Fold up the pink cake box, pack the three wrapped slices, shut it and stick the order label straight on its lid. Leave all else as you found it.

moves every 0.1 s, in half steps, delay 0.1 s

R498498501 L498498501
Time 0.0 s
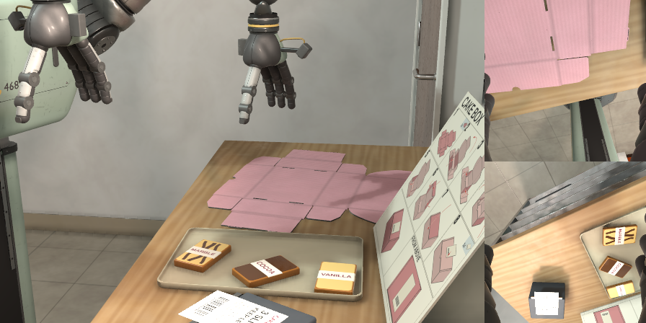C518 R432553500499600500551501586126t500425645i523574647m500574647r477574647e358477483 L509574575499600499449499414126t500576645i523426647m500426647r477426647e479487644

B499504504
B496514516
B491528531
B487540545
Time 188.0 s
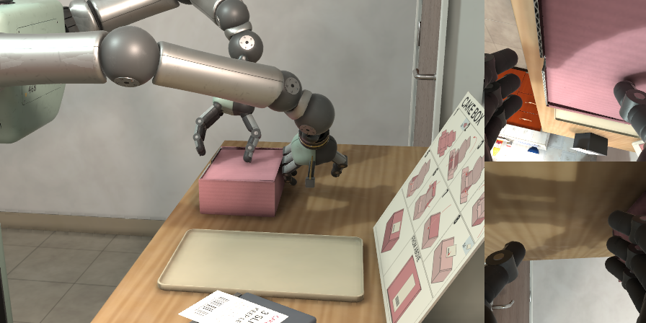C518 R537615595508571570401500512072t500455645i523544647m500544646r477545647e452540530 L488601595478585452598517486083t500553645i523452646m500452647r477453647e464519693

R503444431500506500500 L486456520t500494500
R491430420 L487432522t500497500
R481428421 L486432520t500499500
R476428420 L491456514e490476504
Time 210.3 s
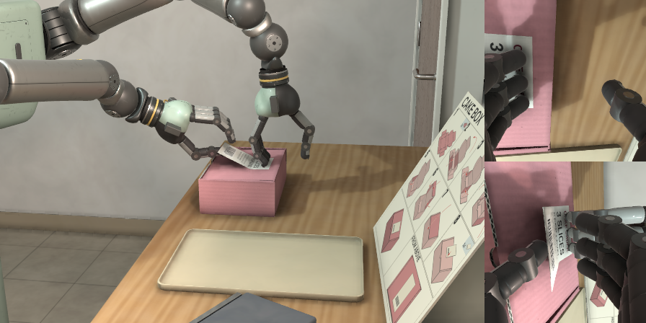C518 R488596592589544515546412490024t500476645i523518647m500518647r477518647e394546511 L520602588513599497598487485066t500542645i523459647m500459647r477459647e463513646

R459496504t500497500i500504500m500504500r500504500 Lr500497500
R437488504e486500483 Lm500499500
R419482501t500499499i500504500m500504500r500504500e480498477 Li500504500m500503500
R406474492i500504500m500504500r500504500e476492473 Li500504500m500506500r500503500
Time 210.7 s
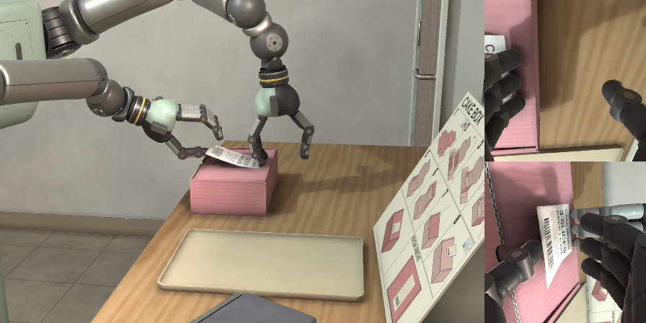C518 R479594593589544515545412490032t500471645i523522647m500522647r477522647e393546509 L520602588512599498598488485072t500542645i523455647m500453647r477456647e463513646

R399472487t500500499e479492476 Li500504500m500507500
R399470487t500498500i500504500m500504500r500504500e492486488 Li500504500m500507500r500503500
R404472488t500499500e503470503 Li500504500m500507500
R441480490e509474508 Lm500506500
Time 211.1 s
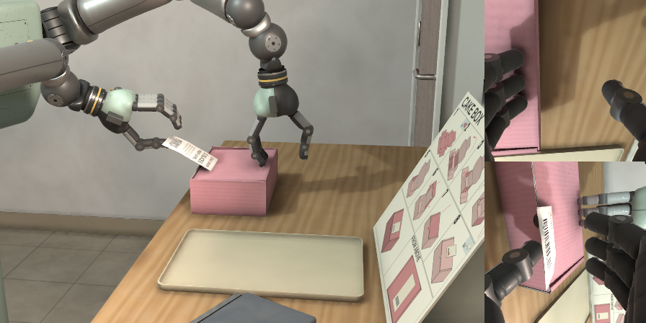C518 R457588591589544516546412489038t500471645i523526647m500526647r477526647e389544504 L520602588512599498598488485068t500542645i523457646m500457646r477458646e463513646

R482492494e508488506
R499500498498502501500m500501500e507496505 Li500504501m500500501r500503501
Re504500502 Lm500498501
Rt500499501 Li500505501m500498500
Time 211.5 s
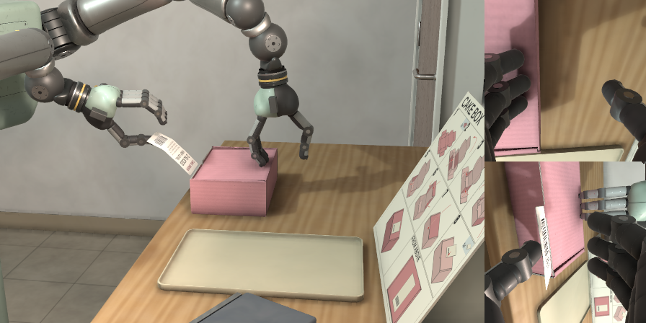C518 R453586590589544515546412489039t500470645i523527647m500528647r477527647e390540506 L520602588512599498598487485064t500542645i523457647m500461647r477457646e463514645

Li500506500m500498500
Lm500497499r500504500
Rt500499500 Li500506500m500498500r500504500
hold
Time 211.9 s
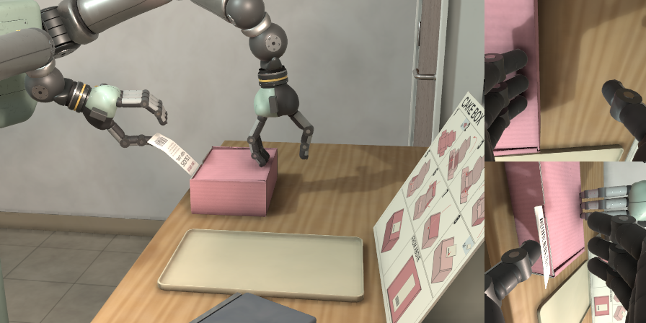C518 R453587590588544514546412490041t500469646i523527647m500528647r477527647e390541506 L520602588512599498598487485065t500542645i523460647m500460646r477457646e463513646

Lr500505501
Rt500500499 Li500502500
Lr500506501
R498498501t500503500i500498500m500498500r500498500 L503502503i500501500
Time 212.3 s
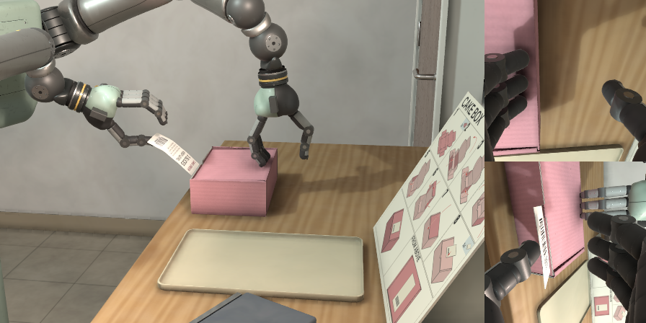C518 R453587590588544514546412490041t500469645i523527647m500528647r477527647e390541506 L520602588512599498598487485066t500542645i523462647m500459646r477457646e463513646

R498494501t500502500 L501466507i500499500
R498490501t500506499i500496499m500496499r500496499 L496434520i500498500r500506500
R494488502t500510497i500494498m500495498r500495498 L482430553i500497500r500500499
R493488504m500496499 L472450583r500497500
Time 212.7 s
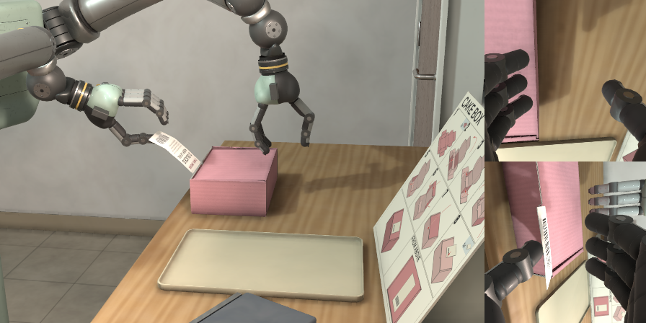C518 R454586589588544515546412489035t500472644i523525647m500525646r477525646e390540506 L520594591514599498598486485066t500543645i523461647m500459647r477463647e462509648

R495490504t500510497i500495499m500495499r500495499 L471462597r500496500
R497490503t500504499i500498500m500498500r500498500 L472466596m500501500
R497490500t500505499i500498500m500498500r500498500 L472468593501498502500
R497490500t500501500i500501500m500500499r500500501 L472468593
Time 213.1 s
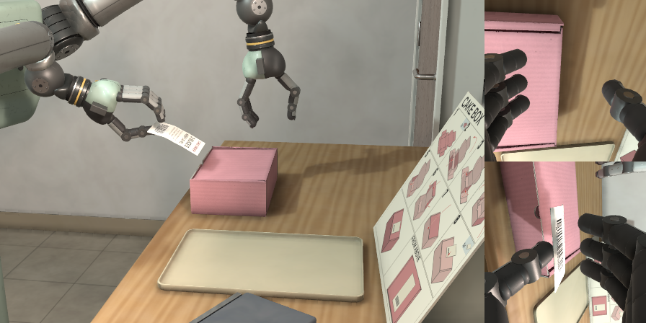C518 R453584590588544515546412490021t500481642i523520645m500521645r477520645e391538507 L514586611514599497598485485066t500543645i523459647m500459647r477460647e460503670

R496490498t500502500i500499500m500499500r500499500 L469466593e476488585
R496490498t500499500i500501500m500501500r500501500 L473468585e474490573
R496490501t500501499i500499499m500499500r500499499 L484480549
R497490500t500499500i500501500m500501500r500501500e502514499 L493494514
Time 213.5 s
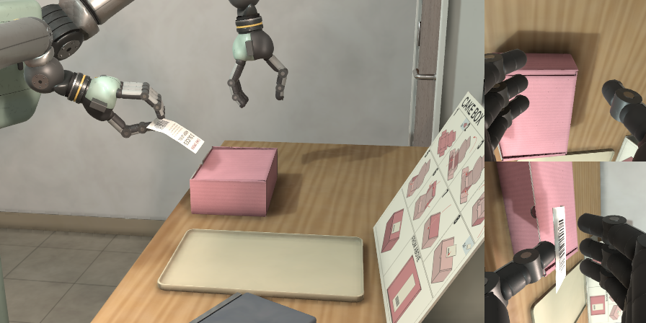C518 R453582590588544515546412490020t500483642i523520645m500520645r477520645e390536507 L509579630514599497598485486066t500543645i523459647m500459647r477459647e455501690

R497490497t500501500i500499500m500499500r500499500e503528497 L497500497
R497490497t500498500i500501500m500501500r500501500e504534499
R496488501t500501500i500499500m500499500r500499500e505534503
R505492503500500497500t500502500m500499500e503534497
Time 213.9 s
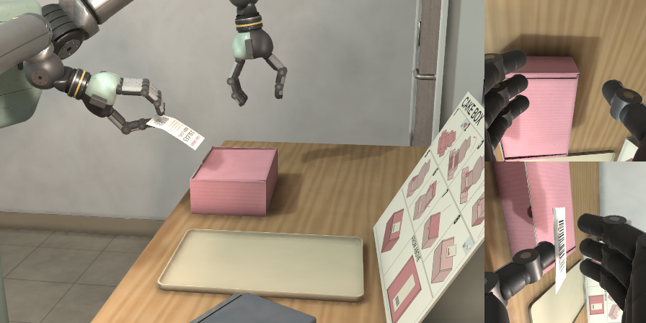C518 R453580589588545515546412490020t500482641i523519645m500520645r477520645e391540507 L509579630514599498598486486066t500543645i523459647m500459647r477459647e455500691

R545498506499500493500t500508498i500494499m500494499r500493499e488548486
R585502506499500490500i500493499m500493499e479562479
R602506504498500489500t500507498i500494499m500494499r500494499e483554480
R603508503497498487500t500505499i500495499m500495499r500495499e489528488
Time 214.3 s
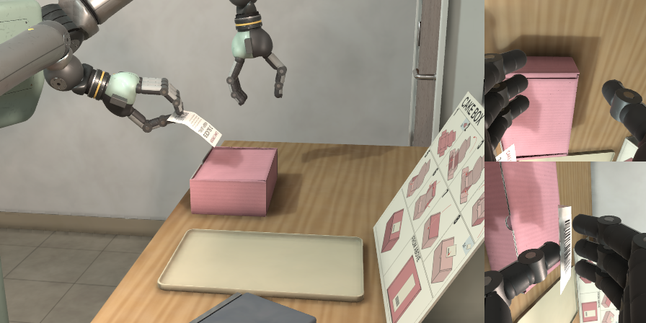C518 R466581591590541514542410490009t500488640i523514644m500515644r477514644e390549506 L508579630514599498598486486066t500543645i523459647m500459647r477459647e455500691

R603504503498498486500t500504500i500496500m500496500r500496500e500502500
R593502504498498486500t500504500i500496500m500496500r500496500e509492511
R552500502t500504500i500496500m500496500r500496500e508488509
R514496498i500496500m500496500r500496500e502492499
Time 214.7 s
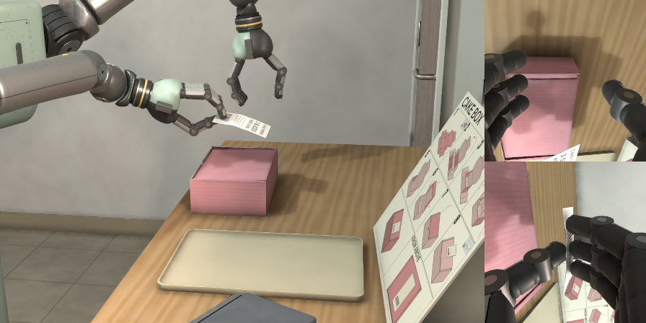C518 R488582591593533513535406493000t500493640i523509644m500510644r477510644e391552507 L509579631514599498598486486066t500543645i523459647m500459647r477459647e455501691

Rt500504499i500496499m500496499r500496499
R496498498t500504499i500496500m500495499
Rt500505499m500495499r500497500
Rm500494499
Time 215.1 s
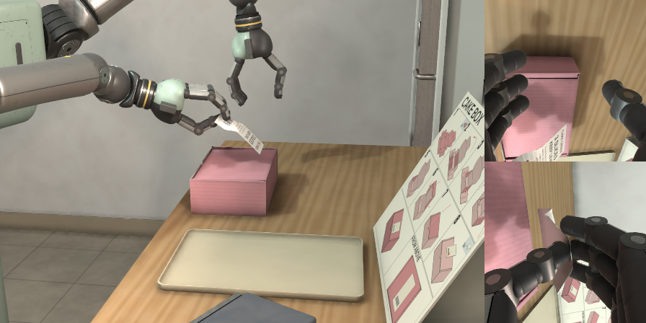C518 R488582591594533514534406493000t500495640i523505644m500509645r477506644e391551507 L508579630514599498598486486066t500543645i523459647m500459647r477459647e455500691

R496520501501500504500i500498500m500493498r500497500
R493552501502498511500t500505498i500497499m500492497r500497499
R489560502502498511500t500506497r500497499e498524501
R483544502m500491497e497514500
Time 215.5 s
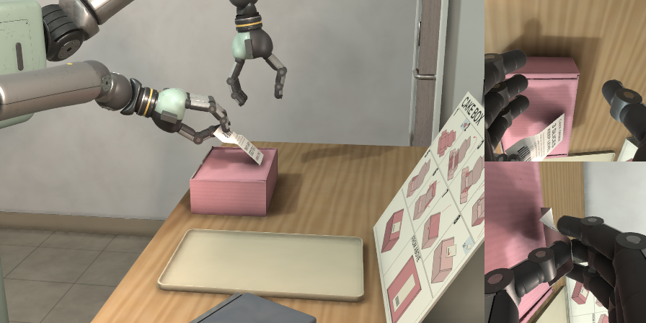C518 R488590591592537515539408492000t500496641i523502644m500509646r477503644e391554507 L509579630514599498598486486066t500543645i523459647m500459647r477459647e455500691

R480528501502500506500e496514498
R481524503503500513500i500499500r500499500e500516503
R487516503502500511500t500507497
Rm500491496
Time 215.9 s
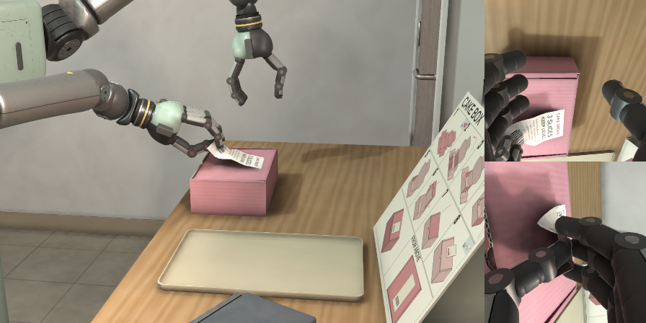C518 R484596592589543516545411490000t500496641i523501643m500509646r477502644e390557507 L508579630514599498598486486066t500543645i523459647m500459647r477459647e455500691

Ri500499500m500490496
hold
Ri500499500m500489496r500499500
L500506473
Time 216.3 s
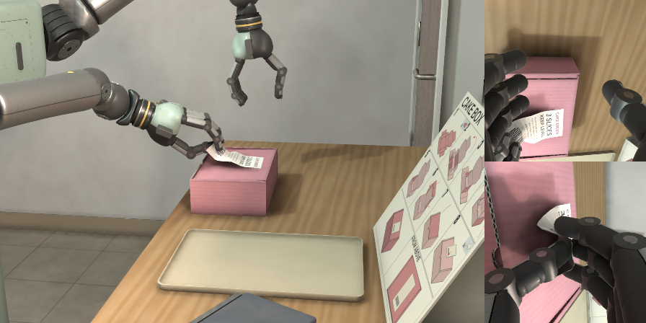C518 R484597592588544516546412490000t500496641i523501643m500509646r477502644e391558507 L509579630514599498598486486066t500543645i523459647m500459647r477459647e455500691

Rt500507497 L509520431
R497498497i500499500 L514530400
Rr500500501 L515534392
Rm500488495 L513534393
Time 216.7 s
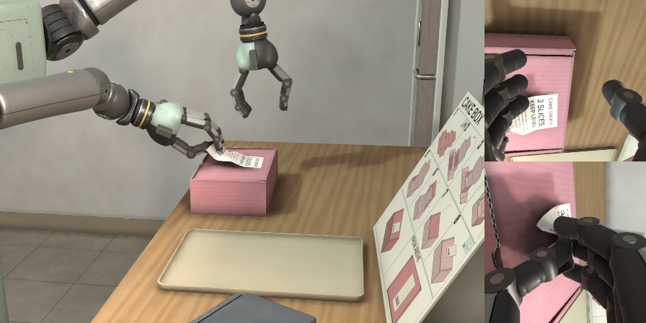C518 R484597592588544516546412490000t500496641i523500643m500509646r477502644e391558507 L511584615513599499598486486066t500543645i523459647m500459647r477459647e458501679

Rt500508497i500499500 L513532396
Rm500487495r500499500 L511538409
Rt500508496 L504550425
Rt500508496i500499500m500486494r500498500 L499552450
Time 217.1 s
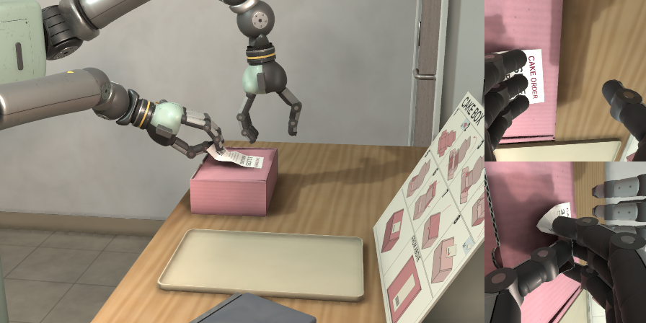C518 R484597592588544516546412490000t500497642i523499643m500509647r477502645e391558507 L514593594513599499598487486066t500543645i523459647m500459647r477459647e462506657

Rt500509496i500498500m500485494 L497544481
L496534498
L495528504e504512499
R497498500t500510495m500484493r500498499 L497520503
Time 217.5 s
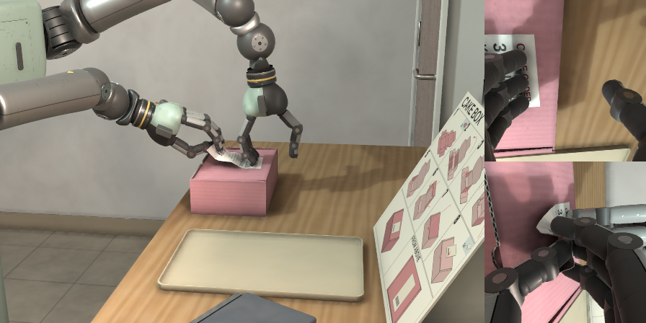C518 R484597592588544515546412490000t500497642i523498644m500509647r477502646e391558507 L514602589514599498598486486065t500543645i523459647m500460646r477459646e464512651

Lm500499500
Ri500499500
Li500498501m500498501r500498501
Rr500500501 Lm500497501r500498501
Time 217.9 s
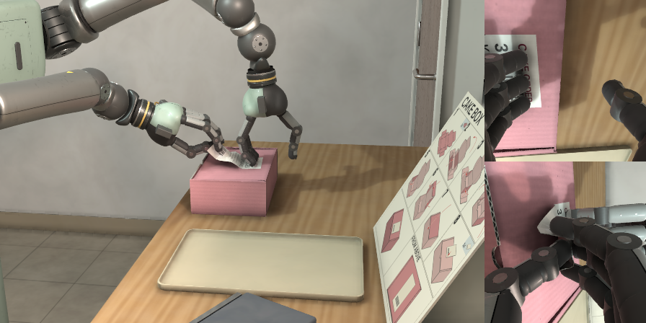C518 R484597592588544516546412490000t500497642i523497644m500509647r477501645e391558507 L514603589512599498598487486065t500543645i523460646m500460646r477460646e464512651

Rt500505498m500492497r500500501 Li500498501r500497501
Rt500499500i500501500m500500501r500501500
Rm500501500 Li500498501m500497501
Rt500499500i500502500r500501499 Li500497501r500497501
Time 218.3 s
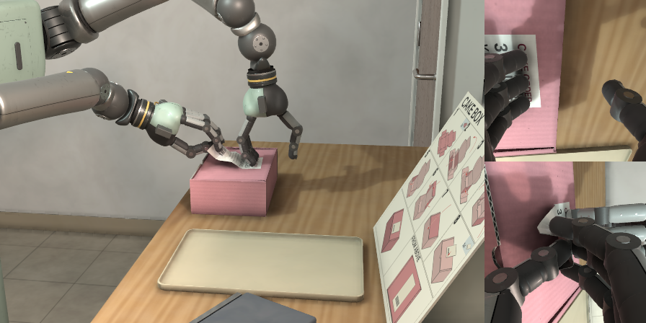C518 R484597592588544516546412490000t500496643i523497644m500510648r477501645e391558507 L514602589512599498598488486065t500543645i523460646m500460646r477460646e464512650

Rt500499500i500502500m500501499r500502500
Rt500498500i500503500m500502499r500503500 Lm500496501
Rt500493500i500507500m500505499r500508500 Lr500497501
Rt500486501i500514502m500507500r500515501
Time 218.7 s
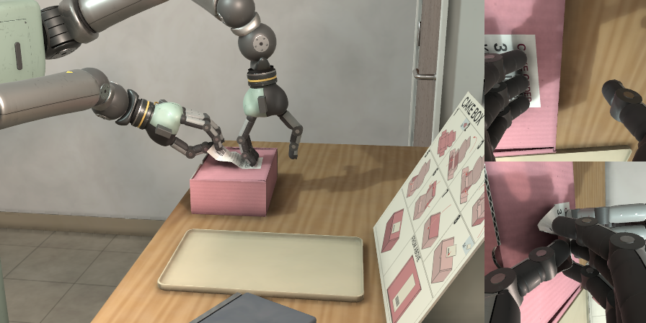C518 R484597592588544516546412490000t500494643i523500643m500511647r477503645e390558507 L514602589512599498598488486065t500543645i523460646m500460646r477460646e464512650

Rt500480502i500517503m500509500r500515502 Li500497501
Rt500480502i500514503m500506500 Lr500496501
Rt500484501i500509502
Rt500489500 Lm500496501
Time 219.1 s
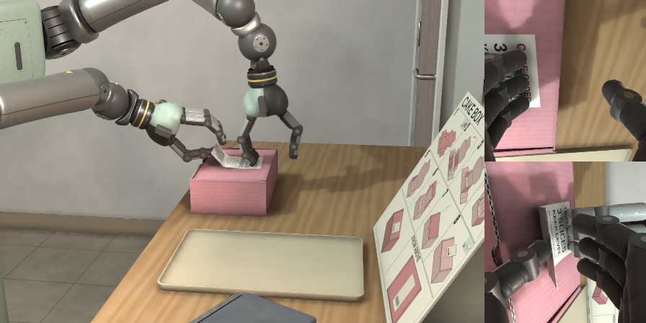C518 R484597592588544516546412490026t500476644i523516646m500520647r477518647e390558507 L514602589512599498598488486065t500543645i523459646m500460646r477459646e464512650

Li500497501
Rt500496501i500501500r500501500
Rt500499501
Rt500501502
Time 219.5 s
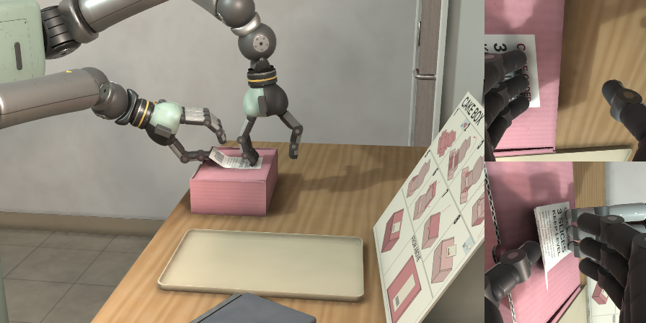C518 R483597592588544516546412491033t500470644i523519647m500520647r477519647e390558507 L514602589512599498598487486066t500543645i523459647m500459646r477459646e464512650

Rt500503501
Rt500505501 Lm500495501
Rt500507500 Lr500496501
Rt500506500 Li500497501
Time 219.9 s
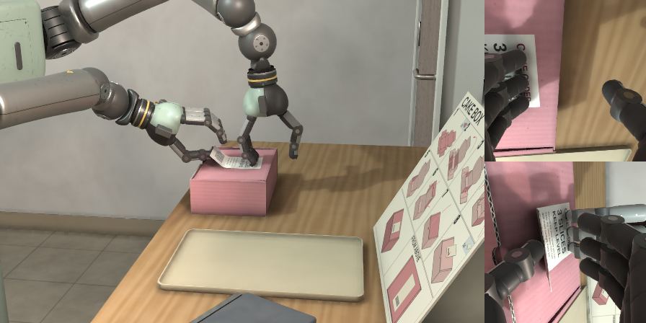C518 R484597592588544516546412490030t500473646i523519647m500520647r477520647e391558507 L514602589512599498598488486066t500543645i523459647m500459647r477459646e464512650

R498498501501500504500
R496500501502500511500
R494500500502500517500 Li500497501
R494500500503500519500 Lr500496501
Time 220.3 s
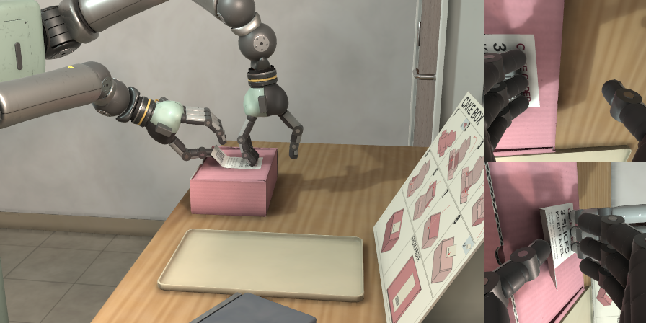C518 R483597592586549516551414490025t500477645i523519647m500520647r477520647e391558508 L514602589512599498598488486066t500543645i523459647m500459647r477459647e464512650

R493500501503500519500
R493500501503502519500
R494500500500502516500
hold
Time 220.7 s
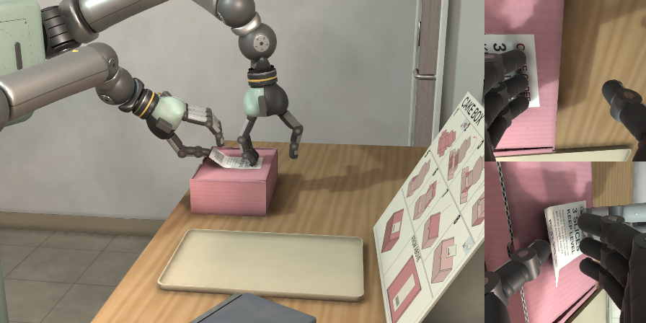C518 R482598592579559517562422487025t500478645i523519647m500520647r477520647e394557511 L514602589512599498598488486066t500543645i523459647m500459647r477459647e464512650

hold
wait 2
Li500497500
hold
R500500500
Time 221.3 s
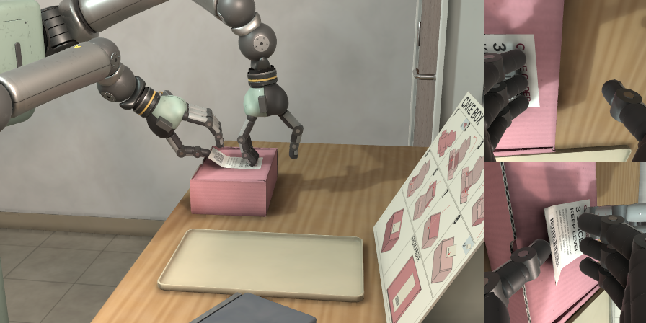C518 R482598592577561517563423488025t500478645i523519647m500520647r477520647e395556512 L514602589512599498598488486066t500543645i523459647m500459647r477459647e464512650

hold
hold
hold
R492498499501500502500
R484498500501500504500
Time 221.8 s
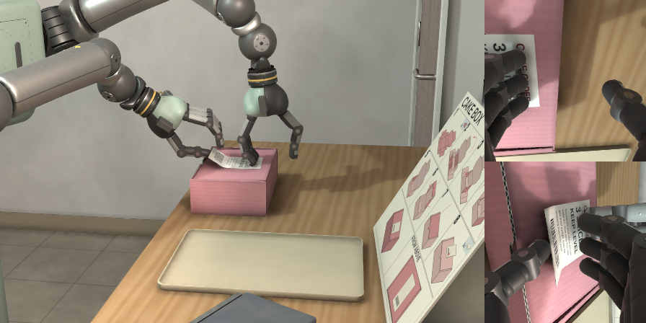C518 R482598592578561517563423488025t500478645i523519647m500520647r477520647e395556512 L514602589512599498598488486066t500543645i523459647m500459647r477459647e464512650

R480498501501500507500
R480498501501500507500
R480498501501500507500
R483498502500500506500
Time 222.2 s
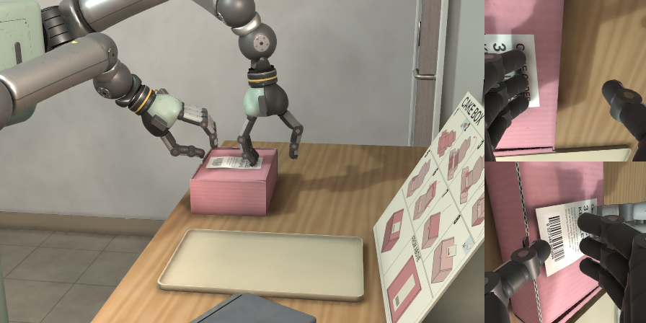C518 R478598593575564517566426487025t500478645i523519647m500520647r477520647e395555512 L514602589512599498598488486066t500543645i523459647m500459647r477459647e464512650

R490498501500500503500 Lr500497501
hold
hold
hold
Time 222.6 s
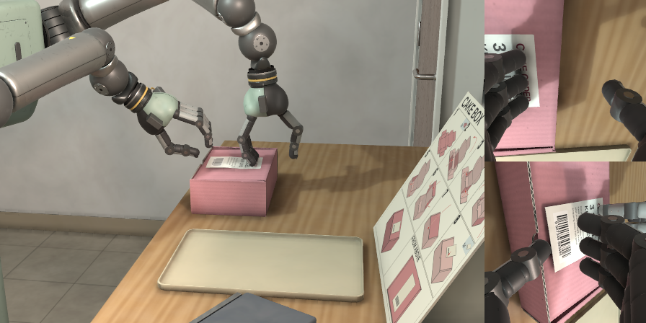C518 R476597593573566518568428487025t500478645i523519647m500520647r477520647e395555512 L514602589512599498598488486066t500543645i523459647m500459647r477459647e464512650

R469488495t500499500i500502500m500501500r500502500
R441476490r500501500
R433472487t500497500i500504500m500503500r500504500e484468479 Li500498501m500496500
R434472486t500500499i500501500m500501500r500501500e485438473
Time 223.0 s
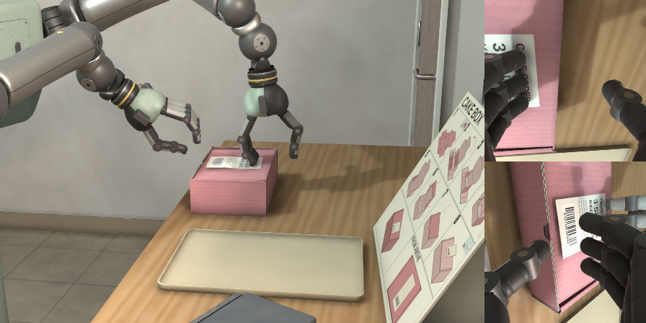C518 R468594592573566518568428487026t500477645i523521647m500521647r477521647e394553510 L514602589512599498598488486066t500543645i523459647m500459647r477459647e464512650

R432472485t500497500i500503500m500503500r500504500e478416474
R432472485t500499500i500501500m500501500r500501500e479410482
R431474488t500496500i500504500m500504500r500504500e481450485
R440474489t500495500i500504500m500504500r500504500e495532491 L497518503r500496500
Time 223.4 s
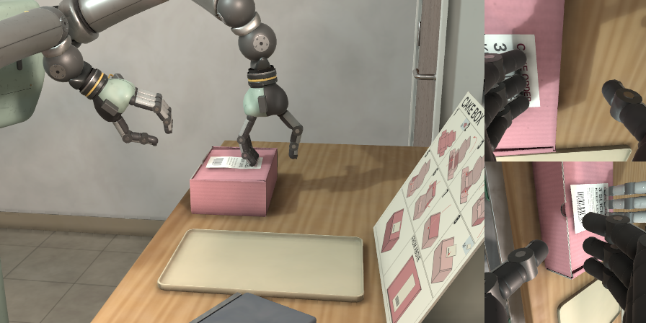C518 R453588589574565518567427487030t500475645i523523647m500523647r477524647e389537505 L514602589512599498598488486067t500543645i523459647m500458646r477459647e464512650

R465484491e499562496
Re502536499 Le503510500
Lm500498501
R501498502500500500500
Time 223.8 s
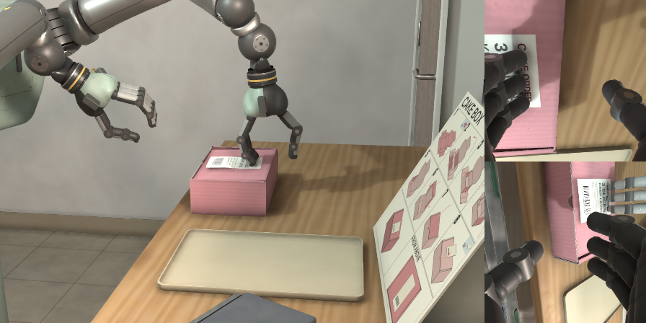C518 R447585587573566518568428487038t500471645i523527647m500527647r477527647e389543504 L514602589512599498598488486068t500543645i523459647m500457646r477459646e463512650

Li500497500m500499501
L497516503m500499501r500496501
L488512505
L477508507m500499501
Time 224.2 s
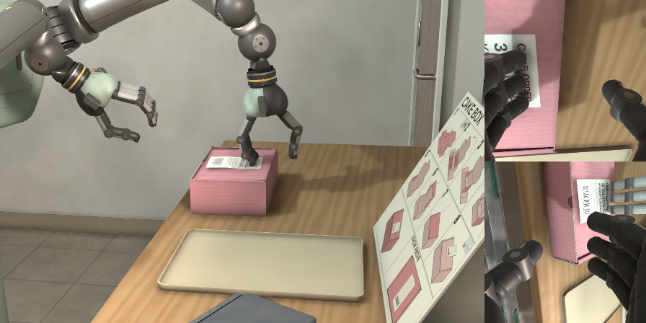C518 R447585587573566518568428487039t500471645i523527647m500527647r477528647e389543504 L514602589512599498598488486067t500543645i523459646m500458646r477459646e464512650

L467508508m500498501
L457508508m500496501
L453508509
L453510509i500498501m500495501
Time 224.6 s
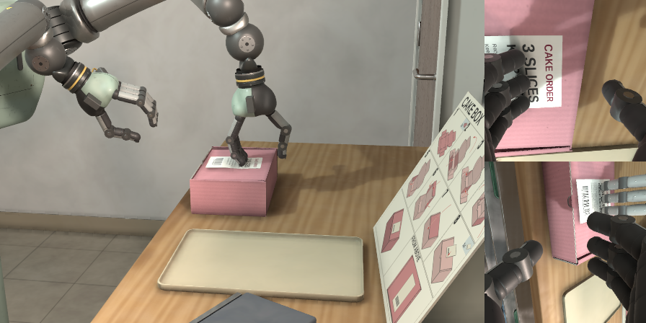C518 R447585587573566518568428487039t500471645i523527647m500527647r477528647e389543504 L507602590513599498598487486064t500543645i523458646m500461647r477460647e464510655

L453510509m500494500r500494501
L454510508502500499500i500499501r500494501
L454510508m500494500
L457510508m500495500r500494500
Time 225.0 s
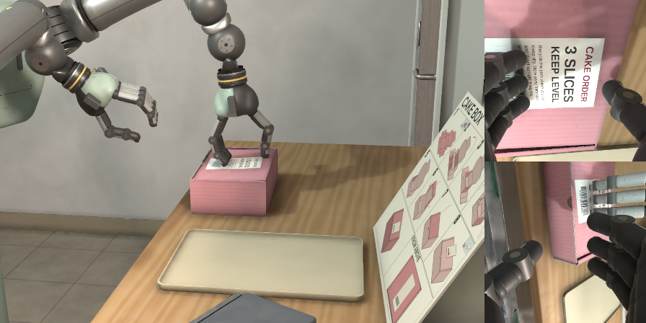C518 R447585588573566518568428487039t500471645i523527647m500527647r477528647e389543504 L498602591513599498598486487066t500543645i523460647m500459647r477460647e464509659

L473510508i500497500
L487508506i500496500r500493500
hold
Li500496500
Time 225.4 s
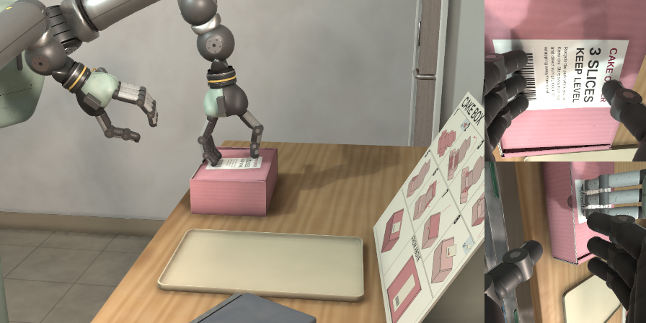C518 R447585587573566518568428487039t500471645i523527647m500527647r477528647e389543504 L494603592513599498598487487067t500543645i523460647m500458647r477458647e464509661

L494508502i500496500
L488508505m500497501
L483508504r500495501
L486508505m500498501
hold
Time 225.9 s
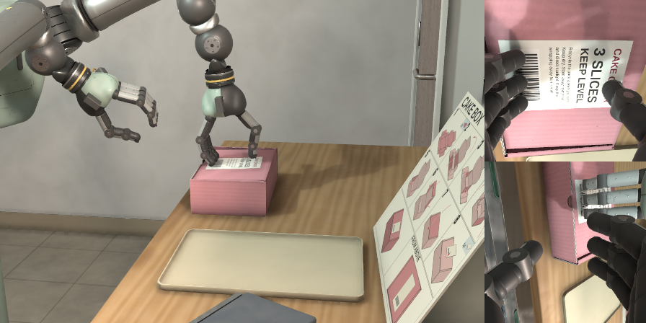C518 R447585587573566518568428487039t500471645i523527647m500527647r477528647e389543504 L492603592513599498598487487066t500543645i523458647m500459647r477458647e464509662

Lm500496500r500495500
Li500499500
L495502504
L499476514e491482505
L507446529i500501500m500496500
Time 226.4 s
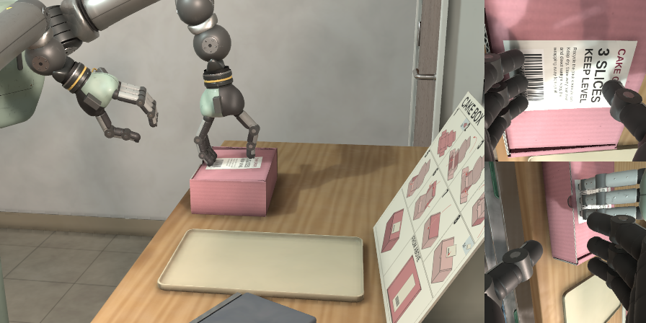C518 R447585587573566518568428487039t500471645i523527647m500527647r477528647e389543504 L492603593513599498598487487066t500543645i523457647m500459647r477458646e464509662

L518438551m500501500r500502500
L526450570i500502500m500502500r500504500
L531462579m500503500r500504500
L534462582r500503500
